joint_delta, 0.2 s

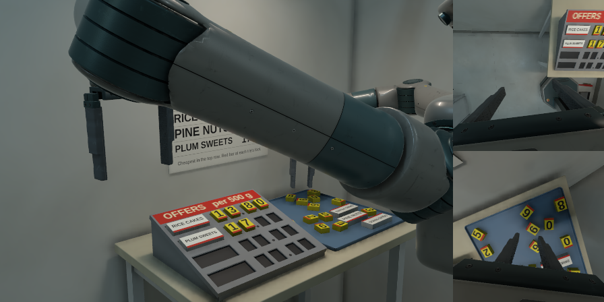R joints 100 49 -107 82 -84 79 70, 689 -400 84, 4 0 -100, -63 -78 -3, 50. L joints 145 61 -125 105 117 -98 38, 500 417 336, 0 0 -100, 0 -100 0, 128. Torso joints 626. Base. Camera -121 850 510, 67 -72 -20, -73 -68 -2

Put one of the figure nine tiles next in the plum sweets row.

R477492484451512485652500 L501499501498501498499500 T498
